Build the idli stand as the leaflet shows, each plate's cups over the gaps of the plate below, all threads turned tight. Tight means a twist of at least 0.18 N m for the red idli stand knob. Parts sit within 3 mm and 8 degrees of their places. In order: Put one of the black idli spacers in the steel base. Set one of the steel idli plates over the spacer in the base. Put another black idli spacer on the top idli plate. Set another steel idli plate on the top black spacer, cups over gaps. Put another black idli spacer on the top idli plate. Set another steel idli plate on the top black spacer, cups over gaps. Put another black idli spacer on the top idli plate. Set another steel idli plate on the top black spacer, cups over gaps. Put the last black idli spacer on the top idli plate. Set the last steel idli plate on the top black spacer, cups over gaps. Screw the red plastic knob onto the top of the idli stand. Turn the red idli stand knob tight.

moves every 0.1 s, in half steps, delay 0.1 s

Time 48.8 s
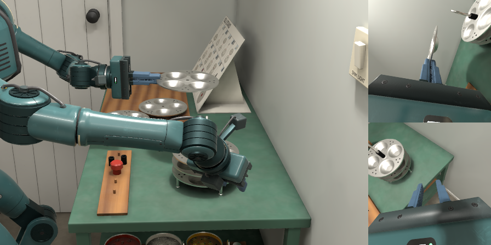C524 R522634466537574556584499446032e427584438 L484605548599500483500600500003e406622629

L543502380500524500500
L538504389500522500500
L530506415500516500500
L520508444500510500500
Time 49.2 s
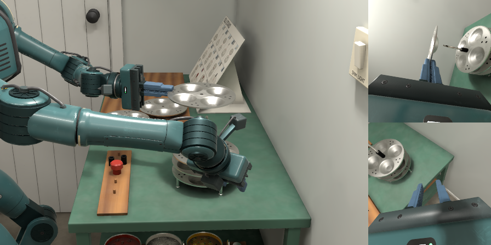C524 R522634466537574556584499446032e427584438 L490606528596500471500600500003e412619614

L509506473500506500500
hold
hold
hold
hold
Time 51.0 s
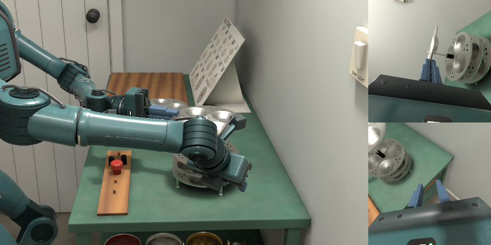C524 R522634466537574556584499446032e427584438 L492619525596500471500600500003e410624610

L502504499
L502502499
L501502502
L497502504
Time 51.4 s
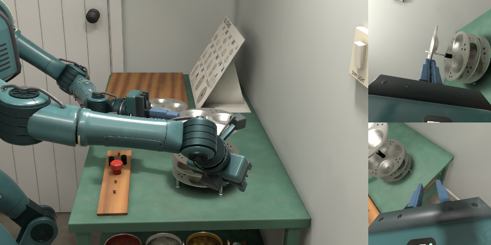C524 R522634466537574556584499446032e427584438 L493620524596499471501600500003e409624609

L496502502
L495502498
L498502496
L502502495
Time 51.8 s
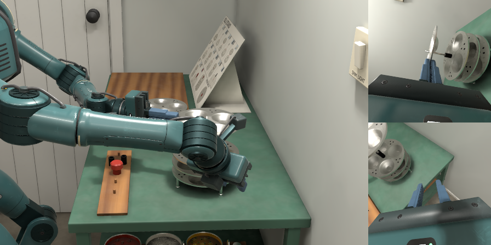C524 R522634466537574556584499446032e427584438 L492621525596499471501600500003e409624610

L504502498
L504500500
L501502502
L499506503
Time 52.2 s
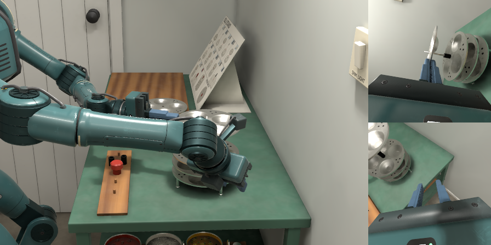C524 R522634466537574556584499446032e427584438 L492621524596500471500600500003e409624609

L498508501
hold
hold
hold
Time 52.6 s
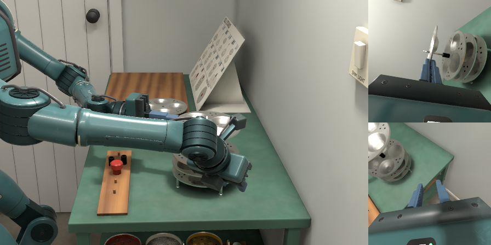C524 R522634466537574556584499446032e427584438 L492622524596500471500600500003e409625609

L500508500
L500522500
L500540500
L500548500
L498544501
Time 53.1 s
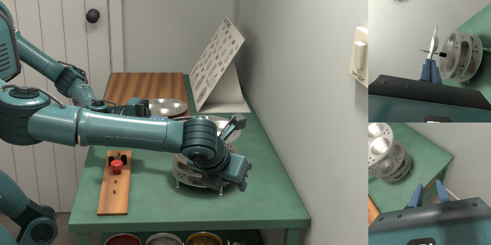C524 R522634466537574556584499446032e427584438 L492628524596500471500600500003e407628608

L498530501
L500516500
L500506500
hold
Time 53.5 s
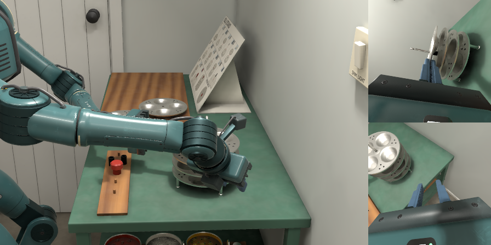C524 R522634466537574556584499446032e427584438 L492634524596499471501600500003e405629608

hold
hold
R490496511 L500500500500500500513
R477490526502498499500
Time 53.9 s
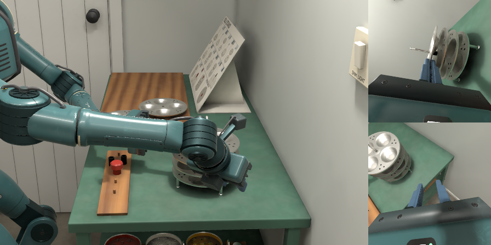C524 R522634467537574556584499446032e427584437 L492634524596499471501600500008e405629608

R456480547502496499500e461482465 L500500500
R439476567502494499500e457478461
R423478585503494501500 L492500502
R414482594503494501500 L482500509
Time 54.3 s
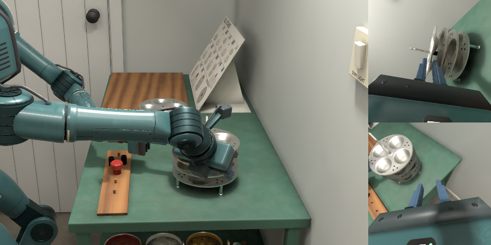C524 R510630480536573558586499448032e418580430 L492634525596499471501600500016e405629608

R410486600502492499500 L475496523502498499500e495502531
R409494601502492499500 L476490542504496498500
R409506603503492501500 L498478570509492496500
R410514600503492501500 L520468594512488492500
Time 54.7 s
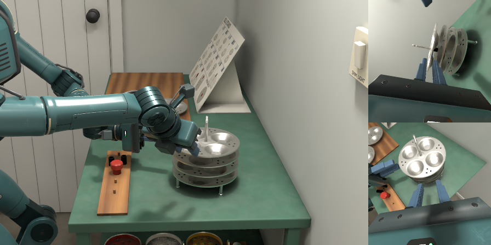C524 R491628500533572560588499452032e411579425 L488632533596499474502600503016e404629616

R410526600503492501500 L538460608514484491500
R411534598502492499500 L545460614515484490500e505468566
R415544596502492499500 L548458615517484490500e506464564
R419552590503494501500e532508520 L548458615517484490500e501464559
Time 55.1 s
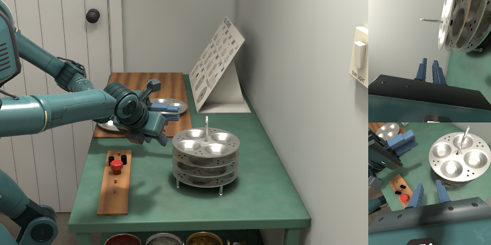C524 R475633518531572563590499457032e413581426 L495625553598495483507599513016e404623630

R421558586503494501500 L543458610515484490500e498468552
R430556577502494499500 L540462603514486491500e497470546
R448548558 L531472578510488493500e498478532
R467534538500498500500 L522482551506492495500
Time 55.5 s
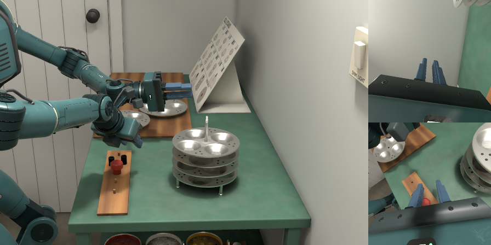C524 R459645535528571565592500461032e421585432 L504617575599490492512596525016e404617640

R485518516 L511490523
R495506504
hold
hold
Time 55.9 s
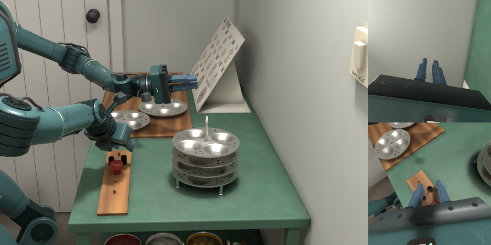C524 R456648538528571565592500461032e422587433 L506615580599489495512596527016e404616641

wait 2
R501506502
R500512504
R497520508
R497526508
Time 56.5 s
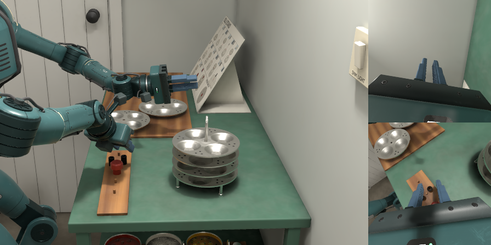C524 R456650539528571565592500461032e423588434 L506615580599489495512596527016e404617641

R498528505
R499526503
R500518500
hold
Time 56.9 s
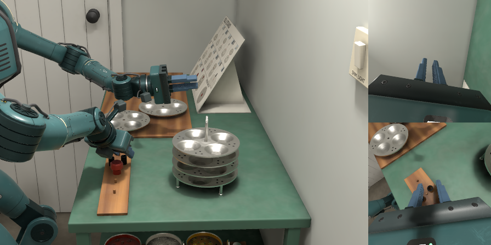C524 R456655540528571565592500461032e423591435 L506615580599489495512596527016e404617641

R500502500
R500500500500500500468
hold
hold
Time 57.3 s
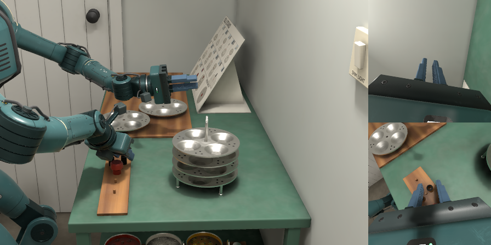C524 R456656540528571565592500461023e423591435 L506615580599489495512596527016e404617641

hold
hold
hold
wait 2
R500490500 L491500509501506502540
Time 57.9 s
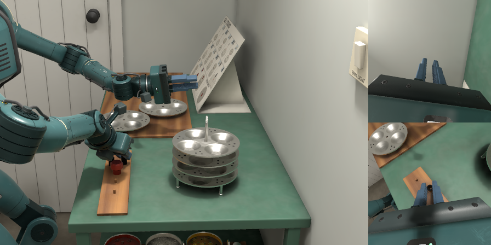C524 R456656540528571565592500461015e423591435 L506615580599489495512596527016e404617641

R502478499 L478500519501516506500
R510456493 L462500536501528511500
R524438484 L446500545502540514500
R544426470e488448484 L434504556504548518500
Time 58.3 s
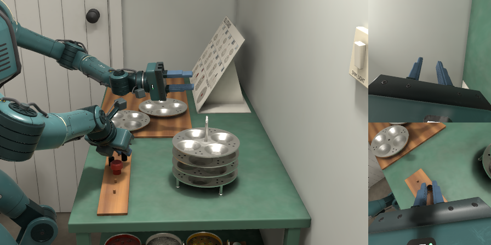C524 R457649539528571565592500461015e422587433 L501615585598494480511596526044e395612655

R561420460e482452480 L428508558502552519500
R575416453e481464483 L426516559500552520500
R580416449e485474487 L425522558503552521500
R583416447e491478491 L425530558503552521500
